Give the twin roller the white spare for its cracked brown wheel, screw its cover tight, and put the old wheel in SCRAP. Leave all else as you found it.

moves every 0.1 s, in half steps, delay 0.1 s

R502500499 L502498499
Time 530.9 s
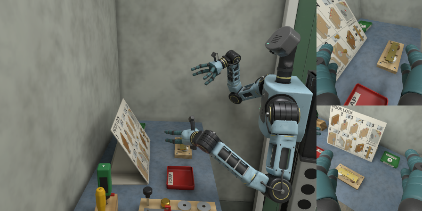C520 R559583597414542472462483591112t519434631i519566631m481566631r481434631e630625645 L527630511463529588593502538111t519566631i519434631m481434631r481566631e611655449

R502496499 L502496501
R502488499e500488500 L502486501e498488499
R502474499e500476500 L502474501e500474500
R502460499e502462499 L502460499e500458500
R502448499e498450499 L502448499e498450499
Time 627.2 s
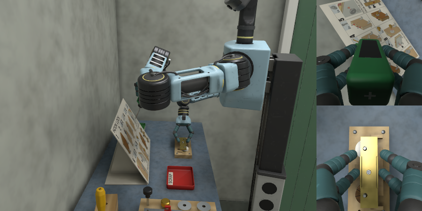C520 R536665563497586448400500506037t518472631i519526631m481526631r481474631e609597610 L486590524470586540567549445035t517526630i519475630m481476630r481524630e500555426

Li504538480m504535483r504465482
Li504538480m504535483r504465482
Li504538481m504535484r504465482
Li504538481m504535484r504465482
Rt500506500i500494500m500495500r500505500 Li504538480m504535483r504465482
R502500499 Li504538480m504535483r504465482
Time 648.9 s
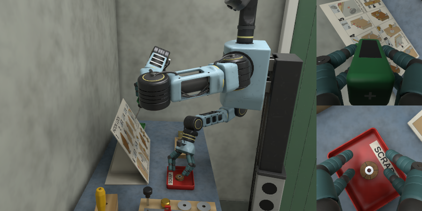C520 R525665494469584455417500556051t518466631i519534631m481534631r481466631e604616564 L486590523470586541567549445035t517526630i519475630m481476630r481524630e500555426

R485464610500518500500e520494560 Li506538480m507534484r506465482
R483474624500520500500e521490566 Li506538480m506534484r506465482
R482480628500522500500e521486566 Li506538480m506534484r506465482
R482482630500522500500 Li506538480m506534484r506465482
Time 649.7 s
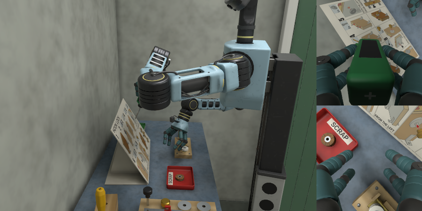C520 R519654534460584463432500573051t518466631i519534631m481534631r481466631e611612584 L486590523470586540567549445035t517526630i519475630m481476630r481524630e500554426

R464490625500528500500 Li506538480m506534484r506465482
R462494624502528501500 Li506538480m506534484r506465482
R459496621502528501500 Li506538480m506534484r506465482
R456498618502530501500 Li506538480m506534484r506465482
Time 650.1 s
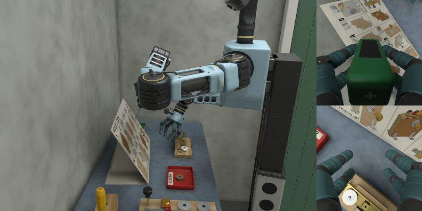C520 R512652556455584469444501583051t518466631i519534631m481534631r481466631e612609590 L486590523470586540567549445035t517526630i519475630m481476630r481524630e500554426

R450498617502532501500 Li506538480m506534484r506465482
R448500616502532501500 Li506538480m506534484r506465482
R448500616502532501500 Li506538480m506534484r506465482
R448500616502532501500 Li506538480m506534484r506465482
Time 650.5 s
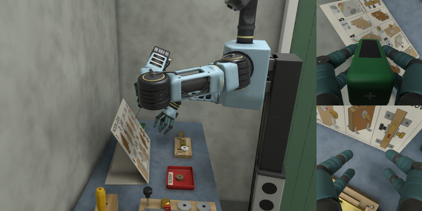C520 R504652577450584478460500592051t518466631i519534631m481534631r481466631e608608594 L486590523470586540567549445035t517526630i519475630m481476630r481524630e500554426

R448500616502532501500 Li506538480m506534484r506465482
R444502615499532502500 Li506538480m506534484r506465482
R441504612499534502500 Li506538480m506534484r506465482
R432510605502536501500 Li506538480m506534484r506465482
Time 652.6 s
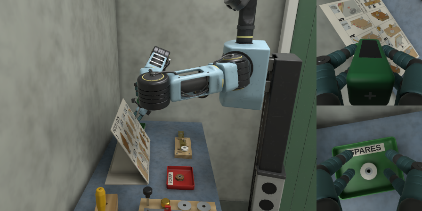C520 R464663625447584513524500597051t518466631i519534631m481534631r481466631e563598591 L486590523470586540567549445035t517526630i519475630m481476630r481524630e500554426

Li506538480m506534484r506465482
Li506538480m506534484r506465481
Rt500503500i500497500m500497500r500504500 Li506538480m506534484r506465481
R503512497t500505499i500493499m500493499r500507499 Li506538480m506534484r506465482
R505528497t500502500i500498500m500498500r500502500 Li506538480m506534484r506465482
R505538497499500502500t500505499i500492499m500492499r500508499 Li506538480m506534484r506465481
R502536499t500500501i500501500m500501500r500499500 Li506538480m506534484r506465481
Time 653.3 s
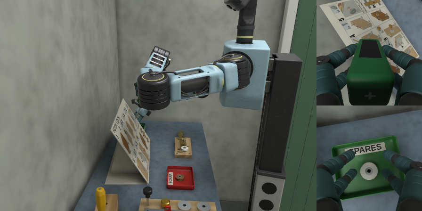C520 R464665625447584513524500597044t518470631i519530631m481530631r481470631e562597591 L486590523470586540567549445035t517526630i519475630m481476630r481524630e500554426

R502532499t500499500m500501500r500499500 Li506538480m506534484r506465481
R502528499i500503501 Li506538480m506534484r506465482
R504518499 Li506538480m506534484r506465482
Li506538480m506534484r506465481
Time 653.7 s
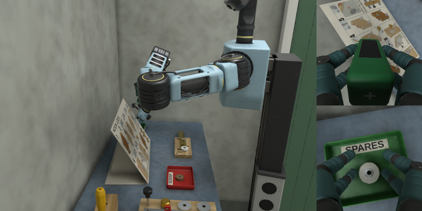C520 R464671625447584513524500597044t518470631i519530631m481529631r481471631e559595590 L486590523470586540567549445035t517526630i519475630m481476630r481524630e500554426

Li506538480m506534484r506465481
Li506538480m506534484r506465481
Li506538480m506534484r506465482
Rt500503501i500496500m500497501r500503501 Li506538480m506534484r506465482
R505502497t500506501i500494500m500495501r500505501 Li506538480m506534484r506465481
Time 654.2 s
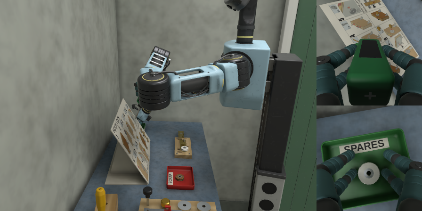C520 R464672625447583513524500597045t518470631i519530631m481530631r481470631e558594590 L486590523470586540567549445035t517526630i519475630m481476630r481524630e500554426

Rt500504499i500493498m500494499r500506499 Li506538480m506534484r506465481
R505504497t500505498i500492498m500491498r500509498 Li506538480m506534484r506465481
Rt500504498i500493498m500491498r500510498 Li506538480m506534484r506465481
Rt500503500r500508499 Li506538480m506534484r506465481
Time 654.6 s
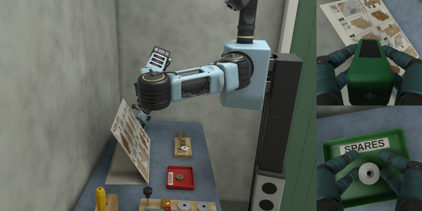C520 R464672625446583513524500597030t518476630i519522630m481526631r481474631e557594590 L486590523470586540567549445035t517526630i519475630m481476630r481524630e500554426

Ri500497500 Li506538480m506534484r506465481
R504498499 Li506538480m506534484r506465481
R504490499 Li506538480m506534484r506465481
R504472499 Li506538480m506534484r506465481
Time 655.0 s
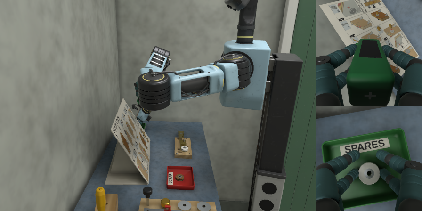C520 R464672625447584513524500597024t518478630i519519629m481525631r481474631e557594590 L486590523470586540567549445035t517526630i519475630m481476630r481524630e500554426

R505450497500500500500 Li506538480m506534484r506465481
R525432486e562538516 Li506538480m506534484r506465481
R551426469500496500500 Li506538480m506534484r506465481
R579434448500494500500 Li506538480m506534484r506465481
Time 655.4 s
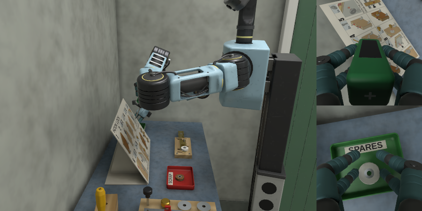C520 R466664624447584513524500597024t518478630i519518630m481525631r481474631e564598591 L486590523470586540567549445035t517526630i519475630m481476630r481524630e500554426

R600446435500492500500 Li505538480m506534484r506465481
R610462428500492500500 Li505538480m506534484r506465481
R616474423498490499500 Li505538480m506534484r506465481
R618486421498490499500 Li505538480m506534484r506465481
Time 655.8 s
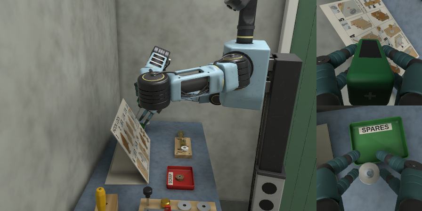C520 R483655613446583511520500598024t518478630i519518630m481525631r481474631e585608592 L486590523470586540567549445035t517526630i519475630m481476630r481524630e500554426

R618494421498490499500e619508490 Li505538480m506534484r506465481
R618498421500490500500 Li505538480m506534484r506465481
R618502421500490500500 Li505538480m506534484r506465481
R618508421498490499500 Li505538480m506534484r506465481
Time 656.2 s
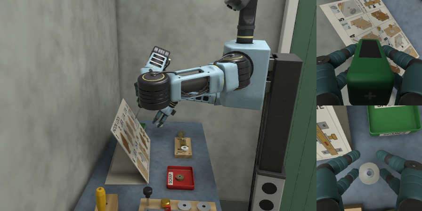C520 R503654599445583508514500599024t518478630i519518630m481525631r481474631e607610589 L486590523470586540567549445035t517526630i519475630m481476630r481524630e500554426

R618514423499490498500 Li505538480m506534484r505465481
R616526423499490498500e608468473 Li505538480m506534484r505465481
R613534426500492500500e602462471 Li505538480m506534484r505465481
R597536436500492500500e585462472 Li505538480m506534484r505465481
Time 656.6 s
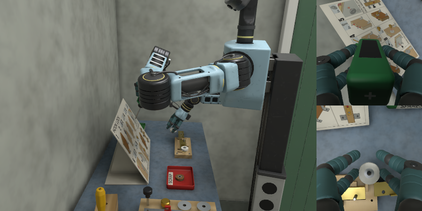C520 R523657586445584505508500600024t518478630i519518630m481525631r481474631e627607584 L486590523470586540567549445035t517526630i519475630m481476630r481524630e500554426

R577530449e563468474 Li505538480m506534484r505465481
R549520466 Li505538480m506534484r505465481
R526510482498498499500 Li505538480m506534484r505465482
Li505538480m506534484r505465482
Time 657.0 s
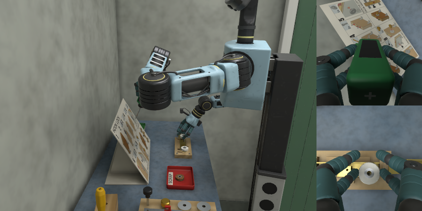C520 R535662578445584503506500600024t518478630i519518630m481525631r481474631e640601580 L486589523470586540567549445035t517526630i519475630m481476630r481524630e500555426

R502500501 Li505538480m506534484r505465481
Li505538480m506534484r505465481
Li505538480m506534484r505465481
Li505538480m506534484r505465482
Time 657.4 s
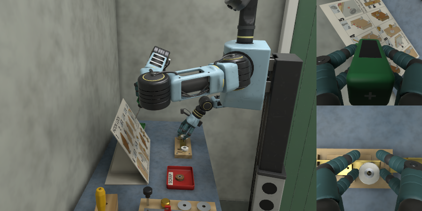C520 R536662577445584502505500600024t518478630i519518630m481525631r481474631e641600580 L486590524470586540567549445035t517526630i519475630m481476630r481524630e500555426

Li505538480m506534484r505465482
Li505538480m506534484r505465481
Li505538480m506534484r505465481
Li505538480m506534484r505465481
Li505538480m506534484r505465482
Li505538480m506534484r505465482
Li505538480m506534484r505465481
Li505538480m506534484r505465481
Li505538480m506534484r505465481
Li505538480m506534484r505465482
Li505538480m506534484r505465482
Li505538480m506534484r505465481
Li505538480m506534484r505465481
Li505538480m505534484r505465481
Li505538480m505534484r505465482
Li505538480m505534484r505465482
Li505538480m505534484r505465481
Li505538480m505534484r505465481
Li505538480m505534484r505465481
Li505538480m505534484r505465482
Li505538480m505534484r505465482
Li505538480m505534484r505465481
Li505538480m505534484r505465481
Li505538480m505534484r505465481
Li505538480m505534484r505465482
Li505538480m505534484r505465482
Li505538480m505534484r505465481
Li505538480m505534484r505465481
Li505538480m505534484r505465481
Li505538480m505534484r505465482
Li505538480m505534484r505465482
Li505538480m505534484r505465481
Li505538480m505534484r505465481
Li505538480m505534484r505465481
Li505538480m505534484r505465482
Li505538480m505534484r505465482
Li505538480m505534484r505465481
Li505538480m505534484r505465481
Li505538480m505534485r505465482
Li505538480m505534485r505465482
Li505538480m505534484r505465481
Li505538480m505534484r505465481
Li505538480m505534484r505465482
Li505538480m505534484r505465482
Li505538480m505534484r505465481
Li505538480m505534484r505465481
Li505538480m505534484r505465482
Li505538480m505534484r505465482
Li505538480m505534484r505465482
Li505538480m505534484r505465481
Li505538480m505534484r505465481
Lt500476492i505538480m505534484r505465482
Li505538480m505534484r505465482
Li505538480m505534484r505465482
Li505538480m505534484r505464481
Li505538480m505534484r505464481
Li505538480m505534484r505464481
Li505538480m505534484r505465481
Li505538480m505534484r505465481
Li505538480m505534484r505464481
Li505538480m505534484r505464481
Li505538480m505534484r505464481
Li505538480m505534484r505465481
Li505538480m505534484r505465481
Li505538480m505534484r505464481
Li505538480m505534484r505464481
Li505538480m505534484r505464481
Li505538480m505534484r505465481
Li505538480m505534484r505465481
Lt500476491i505538480m505534484r505464481
Li505538480m505534484r505464481
Li505538480m505534484r505464481
Li505537480m505534484r505464481
Li505537480m505534484r505464481
Li505538480m505534484r505464481
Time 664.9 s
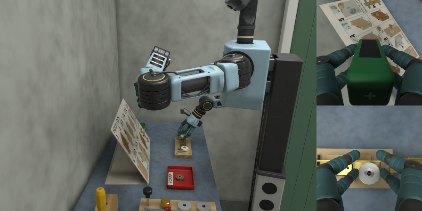C520 R536662577445584503505500600024t518478630i519518630m481525631r481474631e641600580 L486590523470586540567549445035t518526630i519475630m481476630r481524630e500555426

Li505538480m505534484r505464481
Li505538480m505534484r505464481
Li505537480m505534484r505464481
Li505537480m505534484r505464481
Li505538480m505534484r505464481
Li505538480m505534484r505464481
Li505538480m505534484r505464481
R502500499 Li505537480m505534484r505464481
R502504499502500499500 Li505537480m505534484r505464481
R502508499 Li505538480m505534484r505464481
R502514499 Li505538480m505534484r505464481
R502516499 Li505538480m505534484r505464481
R502518499 Li505537480m505534484r505464481
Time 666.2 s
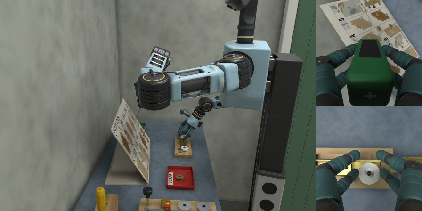C520 R536663577446584503505499600024t518478630i519518630m481525631r481474631e640601579 L486590523470586540567549445035t518526630i519475630m481476630r481524630e500555426

R502520499 Li505537480m506534484r505464481
R502518499 Li505538480m506534484r505464481
R502514501 Li505538480m506534484r505464481
R502508501 Li505538480m506534484r505464481
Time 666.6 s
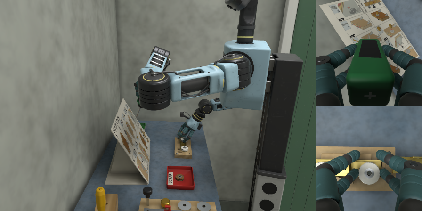C520 R536667577446584503505499600024t518478630i519518630m481525631r481474631e640601578 L486590523470586540567549445035t518526630i519475630m481476630r481524630e500555426

Li505537480m506534484r505464481
R502500499 Li505537480m506534484r505464481
Li505538480m506534484r505464481
Li505538480m506534484r505464481
Li505538480m506534484r505464481
Li505537480m506534484r505464481
R502502501 Li505537480m506534484r505464481
Li505538480m506534484r505464481
Li505538480m506534484r505464481
Li505538480m506534484r505464481
Li505537480m506534484r505464481
Li505537480m506534484r506464481
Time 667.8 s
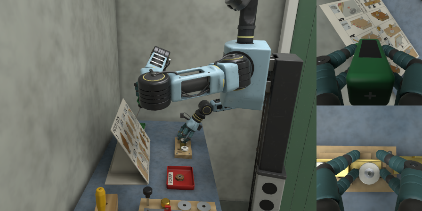C520 R536668577446584503505500600024t518478630i519518630m481525631r481475631e639602578 L486590523470586540567549445035t518526630i519475630m481476630r481524630e500555426

Li506538480m506534484r506464481
Li506538480m506534484r506464481
Li506538480m506534484r506464481
Li506537480m506534484r506464481
Li506537480m506534484r506464481
Li506538480m506534484r506464481
Li506538480m506534484r506464481
Li506538480m506534484r506464481
Li506537480m506534484r506464481
Li506537480m506534484r506464481
Li506538480m506534484r506464481
Li506538480m506534484r506464481
Li506538480m506534484r506464481
Li506537480m506534484r506464481
Li506537480m506534484r506464481
Li506538480m506534484r506464481
Li506538480m506534484r506464481
Li506538480m506534484r506464481
Li506537480m506534484r506464481
Li506537480m506534484r506464481
Li506538480m506534484r506464481
Li506538480m506534484r506464481
Li506538480m506534484r506464481
Li506537480m506534484r506464481
Li506537480m506534484r506464481
Li506538480m506534484r506464481
Li506538480m506534484r506464481
Li506538480m506534484r506464481
Li506537480m506534484r506464481
Li506537480m506534484r506464481
Li506538480m506534484r506464481
Li506538480m506534484r506464481
Li506538480m507534484r506464481
Li506537480m507534484r506464481
Li506537480m507534484r506464481
Li506538480m507534484r506464481
R502500501t500498500i500503500m500496499r500505499 Li506538480m507534484r506464481
Rt500494501i500508501m500501500r500499500 Li506538480m507534484r506464481
Rt500491501i500512501m500505500r500495500 Li506537480m507534484r506464481
Ri500510501m500506500r500494500 Li506537480m507534484r506464481
Ri500507501r500494500 Li506538480m507534484r506464481
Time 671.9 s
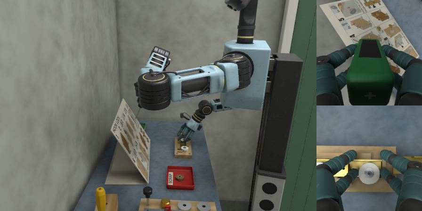C520 R536668578446584503505499600039t518471631i519527630m481528631r481472631e639602579 L486590523470586540567549445035t518526630i519475630m481476630r481524630e500555426

Rr500495500 Li506538480m507534484r506464481
Rm500501500r500495500 Li506538480m507534484r506464481
Li506537480m507534484r506464481
Li506537480m507534484r506464481
R501498498 Li506538480m507534484r506464481
R501490496r500496501 Li506538480m507534484r506464481
R502476499 Li506538480m507534484r506464481
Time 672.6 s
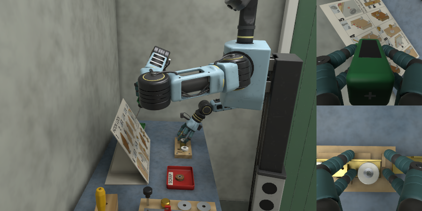C520 R536668578446584503505499600046t518469631i519531631m481532631r481469631e639602579 L486590524470586540567549445035t518526630i519475630m481476630r481524630e500555426

R502456501499494502500r500495501 Li506537480m507534484r507464481
R502440507499488502500r500497500 Li507537480m507534484r507464481
R502448515498476501500r500501500 Li507538480m507534484r507464481
R502466523497464503500r500503500 Li507538480m507534484r507464481
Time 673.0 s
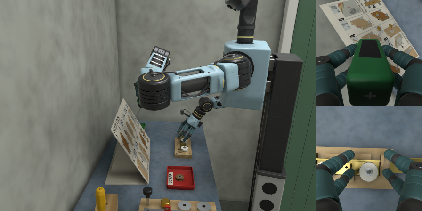C520 R536662578445584502502499600046t518469631i519531631m481532631r481465632e641600581 L486590523470586540567549445035t518526630i519475630m481476630r481524630e500555426

R502482528497456503500 Li507538480m507534484r507464481
R502490528497454503500e477436618 Li507537480m507534484r507464481
R504494528497452503500e467430615 Li507537480m507534484r507464481
R502496528497452503500 Li507538480m507534484r507464481
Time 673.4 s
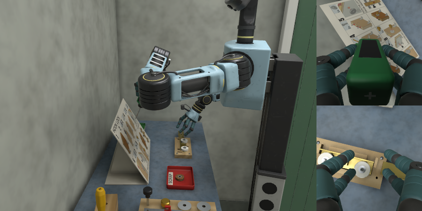C520 R536657582446583487478501598046t518469631i519532631m481532631r481468632e639592598 L486590524470586540567549445035t518526630i519475630m481476630r481524630e500555426

R502498528495454503500 Li507538480m507534484r507464481
R502500530495454503500 Li507538480m507534484r507464481
R502500530497454503500 Li507537480m507534484r507464481
R503500532497454503500 Li507537480m507534484r507464481
